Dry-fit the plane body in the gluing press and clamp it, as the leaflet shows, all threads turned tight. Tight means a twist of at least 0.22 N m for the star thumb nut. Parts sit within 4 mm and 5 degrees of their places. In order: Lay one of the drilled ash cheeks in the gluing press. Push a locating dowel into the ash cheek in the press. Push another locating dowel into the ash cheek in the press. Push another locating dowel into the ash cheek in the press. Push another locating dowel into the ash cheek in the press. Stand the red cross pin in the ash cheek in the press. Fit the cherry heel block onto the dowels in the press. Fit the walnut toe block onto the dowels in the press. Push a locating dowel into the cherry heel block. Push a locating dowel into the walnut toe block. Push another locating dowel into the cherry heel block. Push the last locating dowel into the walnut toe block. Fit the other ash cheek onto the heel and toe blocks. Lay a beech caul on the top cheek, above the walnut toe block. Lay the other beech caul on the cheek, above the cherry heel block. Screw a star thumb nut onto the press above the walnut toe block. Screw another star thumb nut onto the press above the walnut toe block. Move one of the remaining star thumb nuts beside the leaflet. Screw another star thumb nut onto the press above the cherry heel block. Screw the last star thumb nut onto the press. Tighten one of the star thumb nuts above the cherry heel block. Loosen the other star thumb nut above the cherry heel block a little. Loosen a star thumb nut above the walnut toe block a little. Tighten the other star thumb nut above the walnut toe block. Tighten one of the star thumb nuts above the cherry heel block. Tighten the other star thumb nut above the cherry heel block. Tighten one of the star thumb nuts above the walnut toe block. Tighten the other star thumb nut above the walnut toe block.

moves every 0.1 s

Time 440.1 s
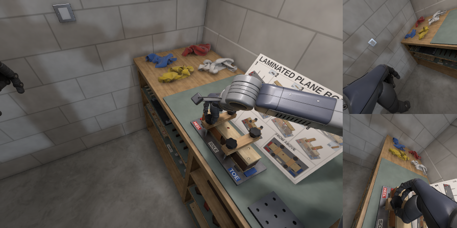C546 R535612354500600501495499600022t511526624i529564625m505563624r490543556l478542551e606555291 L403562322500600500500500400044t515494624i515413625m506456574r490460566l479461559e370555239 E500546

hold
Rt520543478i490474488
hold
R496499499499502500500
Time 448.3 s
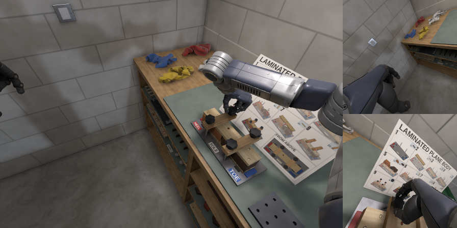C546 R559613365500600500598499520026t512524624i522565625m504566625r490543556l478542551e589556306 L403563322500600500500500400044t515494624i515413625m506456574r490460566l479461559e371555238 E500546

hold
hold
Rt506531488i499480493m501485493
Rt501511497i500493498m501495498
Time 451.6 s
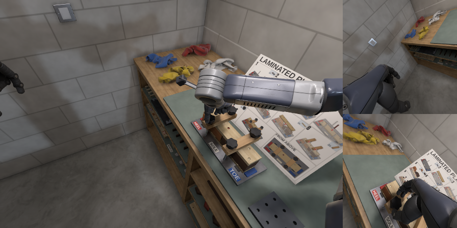C546 R535611354500600500559500581039t515520624i524573625m506574625r490540566l478539560e592547303 L403563322500600500500500400044t515494624i515413625m506456574r490460566l479461559e371555239 E500546

R502508499t500504500i500495500m500496501
R501505499t500504500i500495500m500495500
R501502499t500504500i500495500m500494500
Rt500499500i500498500m500494500
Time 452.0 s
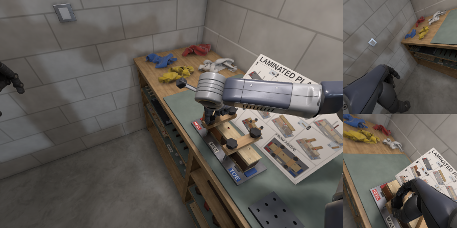C546 R535613354500600500559500581031t515522625i524568626m506569626r490540566l478539560e592549303 L403563322500600500500500400044t515494624i515413625m506456574r490460566l479461559e371555239 E500546

R501500499500498500500t500501500i500499500m500499500
R501500499499487500500t501518496i499492498m499493497r500500499l501501498
R500500498499476500500t503535488i498484495m499486493r500500497e519498486
R501499498500471500500t504544480i497478492m499481491l501500497
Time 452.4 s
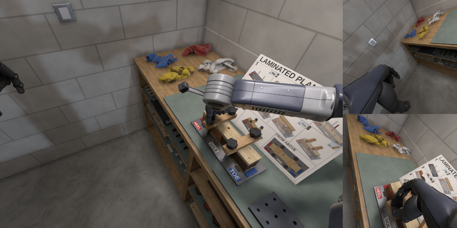C546 R535613354500600499538501592028t519525624i524569626m506566624r490540564l479540558e596548300 L403563322500600500500500400044t515494624i515413625m506456574r490460566l479461559e371555239 E500546

R501499499501470501500i497476492r500500497l501500497e523500480
R501499499501469501500t499541481i497474491m500482492r500500497
R501499500500467500500t496540481m501482492r500500497l500500498
R500499500500465500500t493539481r500500497l500500498e519506480
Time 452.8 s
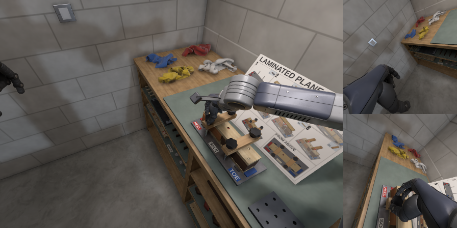C546 R536613354501600499492501600022t528528623i525567625m504564624r490540560l479539555e606549292 L403563322500600500500500400044t515494624i515413625m506456574r490460566l479461559e371555239 E500546

R500499499500463501500t489539481l500500498e516503481
R499499498500462501500t485539482r500501497l500501498e513503484
R498498497500462501500t481538482m501486493l500501498
R498498496500462501500t477537482i496476491
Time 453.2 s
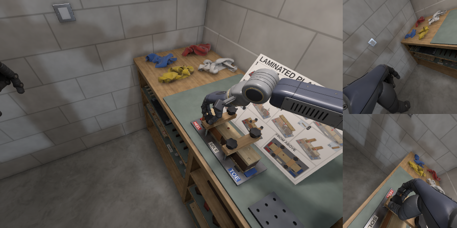C546 R536613354501600500442501582020t533530623i525567625m504562624r491541557l479540552e611551284 L403563322500600500500500400044t515494624i515413625m506456574r490460566l479461559e371555239 E500546

R498498497500461501500r499501499l500501499
R499498498500460501500e494546509
R501499500500456500500t486538481i497477491m502480491r500501499l500501499
R502500502500452500500
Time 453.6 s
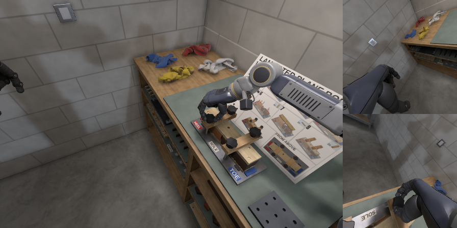C546 R535612354500600500406500533024t513527624i525564625m507569625r490542556l478542551e610567288 L403562322500600501500501400044t515494624i515413625m506456574r490460566l479461559e371555240 E500546

R502499503500454500500t494539481i496481492r500502499
R502499504500460500500t499539482i496484494m498478491
R501499504500474500500t503539482m497477490
R500499504500489500500t513540481i495483493
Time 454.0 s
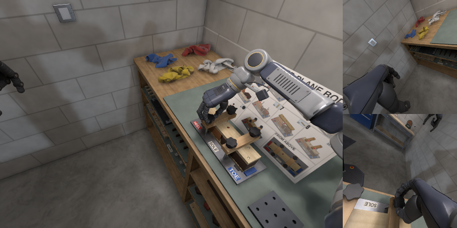C546 R535612354499600499401499485023t507528623i526562624m509570625r490543556l478542551e601571297 L403562323500600500500500400044t515494624i515413625m506456574r490460566l479461559e371555240 E500546

hold
hold
R500499503501484499500t508540481e486492513
R500499503501468499500
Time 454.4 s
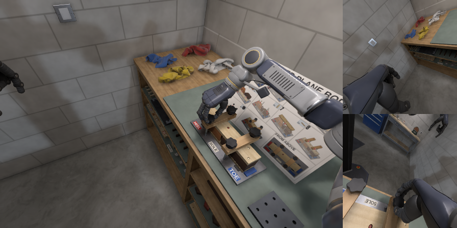C546 R535613354499600499403499474025t513527624i525564625m508569625r490543556l478542551e598571300 L403562323500600500500500400044t515494624i515413625m506456574r490460566l479461559e371555240 E500546

R499499503500463499500t504540481i496480492m497478491
R499499502500465499500
R499499501501478499500t501540481
hold
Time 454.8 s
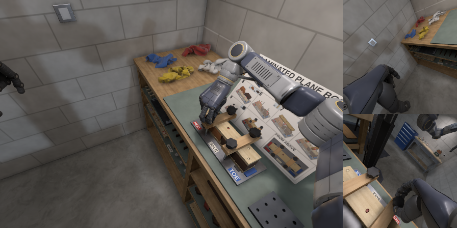C546 R536613354499600499425499434024t515528624i525565625m505569625r490543556l478542551e587568307 L403563322500600500500500400044t515494624i515413625m506456574r490460566l479461559e371555239 E500546

Rt499539481m501479491
hold
R500500499500500500500t498539481
hold
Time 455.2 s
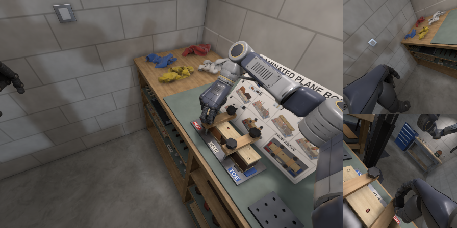C546 R536613354499600499425499433024t509528623i525563625m507570625r490543556l478542551e587568307 L403563322500600500500500400044t515494624i515413625m506456574r490460566l479461559e371555239 E500546

hold
hold
Rt504538483i496483493
R497499501t502526491i497489496m499484495
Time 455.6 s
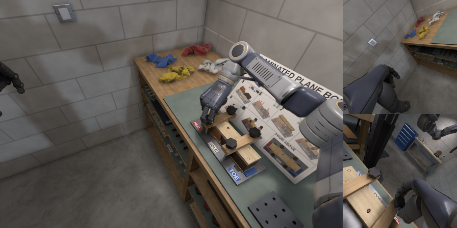C546 R536613354498600499425498433023t506528623i525562624m507570625r490543556l478542551e587569307 L403563322500600500500500400044t515494624i515413625m506456574r490460566l479461559e370555239 E500546

R496499502501503499500t501506498i499498499m500496499
R495499503501506498500t501499500i500501500m500501500
R496499502500509499500t500498500i500502500m500502500
R497499502500512499500t499498500i500503500m500503500
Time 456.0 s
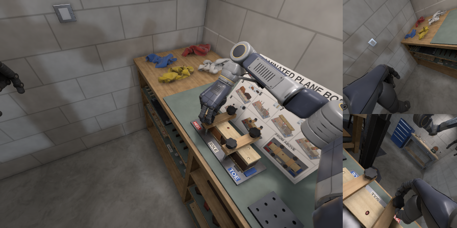C546 R535613354499600499419499441030t508525623i526567625m508573625r490543556l478542551e588569307 L403563322500600500500500400044t515494624i515413625m506456574r490460566l479461559e371555239 E500546

R498499500500516499500t500495500i499505500m500505500r500499501l500500501
R499499499500522499500t503489500i498511500m499509500r500498504l500498504e518503488
R501500499500533499500t506489501i497511500m499505500r500499503l500499503
R502500498500542499500t506494501i498507500m499501500r500498506l501498505e533506472
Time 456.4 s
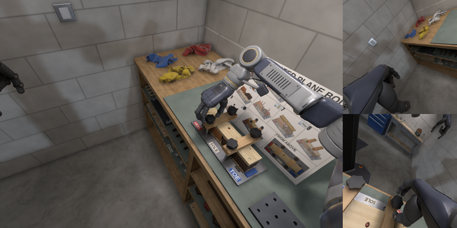C546 R535613354500600500402500478051t512514624i524579625m507580625r490542559l478540554e597571300 L403563322500600500500500400044t515494624i515413625m506456574r490460566l479461559e371555239 E500546

R502499498500545500500t504500501i499501500r500500504l500500503
R501499498500545500500r500500504l500500503e528500471
R500499499500546500500r500500502l500500502
R500499499500546500500r500500502e519484480
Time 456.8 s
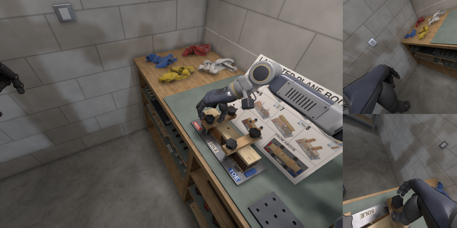C546 R535613354501600499411501545049t515515625i524579625m506579625r490541564l478540558e609571288 L403563322500600500500500400044t515494624i515413625m506456574r490460566l479461559e371555239 E500546

R500500499501543500500l501500501
R500500499500541500500r500499501l501500501e506483494
R499499499500541501500r500499501e499504501
R500499499500542501500l500499501e493513508
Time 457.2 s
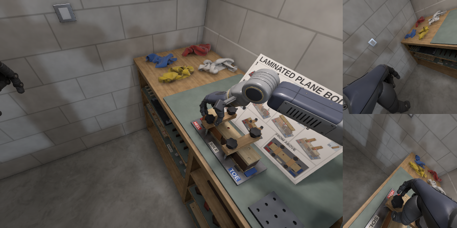C546 R535613354500600499447501585049t515515625i524579625m506579625r490540565l479540559e612566285 L403563322500600500500500400044t515494624i515413625m506456574r490460566l479461559e371555239 E500546

R500499500500543500500
R500499500500544499500
R500499500501533500500
R501499500501515500500
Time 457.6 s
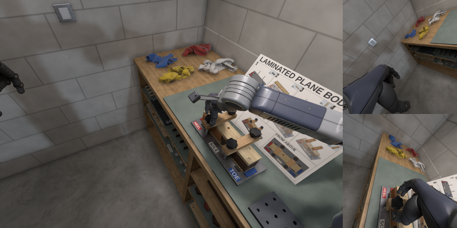C546 R535612354499600500505500600049t515515625i524579625m506579625r490540566l478539560e606567292 L403563322500600500500500400044t515494624i515413625m506456574r490460566l479461559e371555239 E500546

hold
hold
hold
hold
R500500499
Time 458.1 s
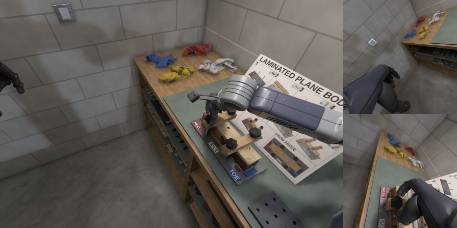C546 R535613354500600500505500600049t515515625i524579625m506579625r490540566l478539560e606567293 L403563322500600500500500400044t515494624i515413625m506456574r490460566l479461559e371555239 E500546

hold
R501500499
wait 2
R501500499
Rt500505500i500495500m500495500
R500500499499501500500
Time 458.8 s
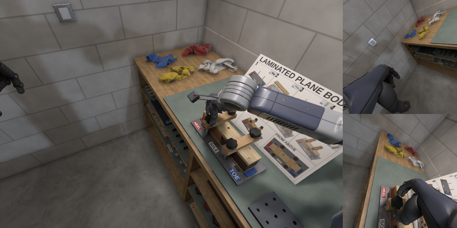C546 R536613354500600500506500600044t515517625i524576625m506576625r490540566l478539560e606567293 L403563322500600500500500400044t515494624i515413625m506456574r490460566l479461559e371555239 E500546

Rt500505500i500495500m500495500
R500499499500501500500t500504500i500495500m500495500
R501499499501502500500t500504500i500495500m500495500
Rt500504500i500495500m500495500
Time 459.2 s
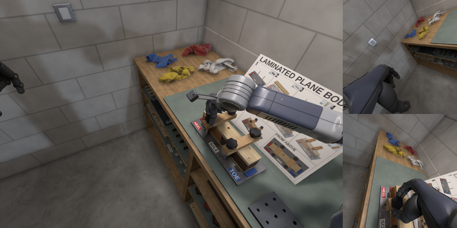C546 R535613354500600500508500600033t515522625i524570625m506570625r490540566l478539560e605567293 L403563322500600500500500400044t515494624i515413625m506456574r490460566l479461559e371555239 E500546

R500500499500501500500t500505500i500495500m500495500
Rt500503500i500499500m500499500
R501499499500497500500t502520494i499491497m500491496r500500499l501501498
R501500498500485500500t504536486i498484494m499484492r500500497e508499491
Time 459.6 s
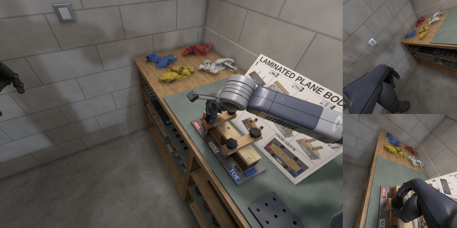C546 R535613354500600499504501600029t515524624i524568625m507568625r490540565l479539559e605567293 L403563322500600500500500400044t515494624i515413625m506456574r490460566l479461559e371555239 E500546

R501500499500474500500t505543480i497479492m499479490l501500497
R501499499500468501500m499480491r500500497l500500497
R501499499500465501500i498477492m499479491r500500497
R500499499500462500500r500500497l500500498e508507488
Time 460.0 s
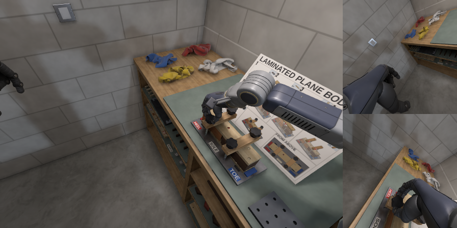C546 R535613354500600499456501590027t516526624i524568625m507568625r490540561l479540555e611569286 L403562322500600500500500400044t515494624i515413625m506456574r490460566l479461559e371555239 E500546

R500499499500459500500r500500497l501501498
R500499499500458501500
R501499498501457501500t504542480r500501497l500501498
R501499498501454500500
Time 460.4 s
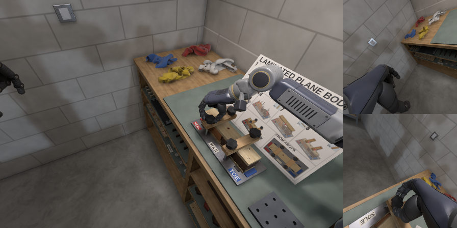C546 R535613354500600499416500554027t516526624i525568625m507568625r491540558l479541553e610574286 L403563322500600500500500400044t515494624i515413625m506456574r490460566l479461559e371556239 E500546

R501499498500451500500e479504524
R501499498500454500500t504541481i496477492r499501499l500501499
R501499498501462500500
R501499498501478500500
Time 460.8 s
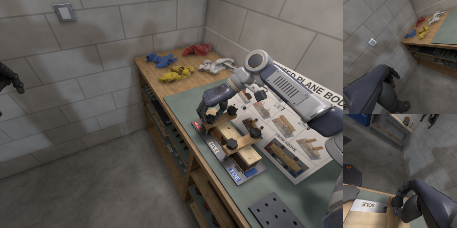C546 R535613354500600499401500487027t515526624i524568625m507568625r490541557l478542552e601575296 L403563322500600500500500400044t515494624i515413625m506456574r490460566l479461559e371555239 E500546

R501499499500492500500r500502499l500500499
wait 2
Rt503532487i498482494m499483493
Rt501512497i499494498m500494498
Rt500499500i500501500m500501500r500499500
Rt500498500i500502500m500502500
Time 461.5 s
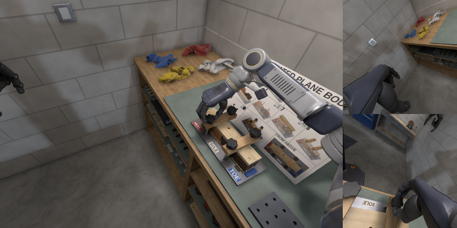C546 R535613354500600499401500484030t516525624i524570625m507569625r490543556l478542551e599575298 L403563322500600500500500400044t515494624i515413625m506456574r490460566l479461559e371555239 E500546

Rt500497500i500503500m500503500
Rt500497500i500504500m500503500
Rt500490500i500510500m500509500r500498503l501498502
Rt500492500i500507500m500507500r500498506l501498505
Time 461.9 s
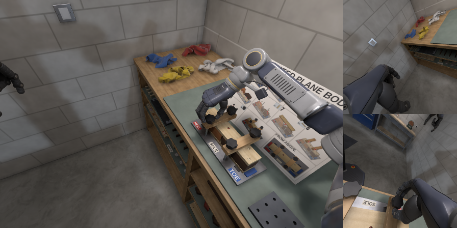C546 R535613354500600499401500484037t515521624i524574625m507573625r490542556l478542551e599575298 L403563322500600500500500400044t515494624i515413625m506456574r490460566l479461559e371555239 E500546

Rt500495500i499503500m499504500r500499505l500499504
Rt500499500l500499503
R501498498i500499500r500500502l500500502
R501490498t500501500r500500502e501492501
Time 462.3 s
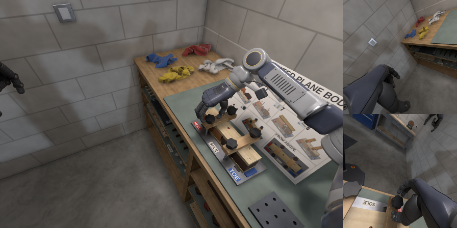C546 R535613354500600499401500484049t515514624i524579625m506579625r490540562l478539556e599575298 L403563322500600500500500400044t515494624i515413625m506456574r490460566l479461559e371555239 E500546

R500482498500502500500r500500502l500500502e502488501
R499482496500507500500r500500502
R499485492500513500500r500500502l500500502
R499487487500520500500r500500502l501500502
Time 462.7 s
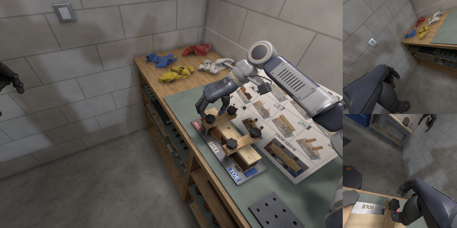C546 R535605353500600499400500495049t515515624i524579625m506579625r490540565l478539558e602571296 L403563322500600500500500400044t515494624i515413625m506456574r490460566l479461559e371555239 E500546

R498486484501525500500e521495479
R497485482500530500500e522489477
R496484480500533500500e521485476
R497485480500535500500e518482478
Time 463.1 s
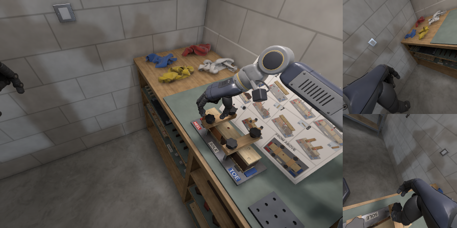C546 R533599346500600500407501537049t515515624i524579625m506579625r490540566l479539560e611567286 L403563322500600500500500400044t515494624i515413625m506456574r490460566l479461559e371555239 E500546

R499488481500535501500e515476480
R502493482500535501500
R505496484500535500500
R508502486499534500500
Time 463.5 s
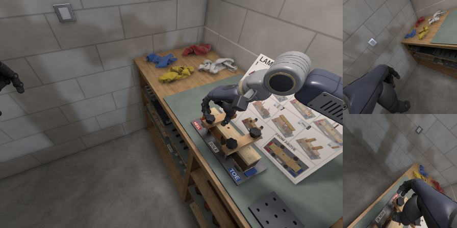C546 R534596338500600500438500579049t515515624i524579625m506579625r490540566l479539560e617556277 L403563322500600500500500400044t515494624i515413625m506456574r490460566l479461559e371555239 E500546

R511506487499534501500
R513509488500535501500e498482498
R514511488500535500500e496492506
R514511489500535500500e493503514
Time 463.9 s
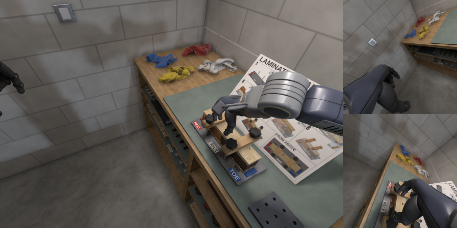C546 R539600333500600500485500599049t515515624i524579625m506579625r490540566l479539560e617550276 L403563322500600500500500400044t515494624i515413625m506456574r490460566l479461559e371555239 E500546

R514511489500535500500
R514510489499535500500e486493520
R514510489499533500500e484487519
R512508490500529500500e486490517
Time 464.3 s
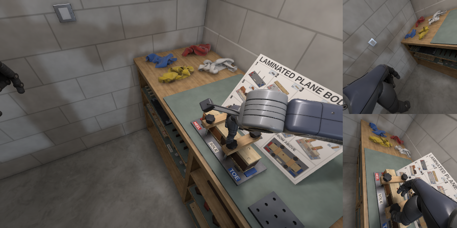C546 R545604329500600500531500595049t515515624i524579625m506579625r490540566l479539560e612548283 L403563322500600500500500400044t515494624i515413625m506456574r490460566l479461559e371555239 E500546

R509507491500524500500e487498516
R507508494500517500500e490502512
R505508496499510500500
R502505498
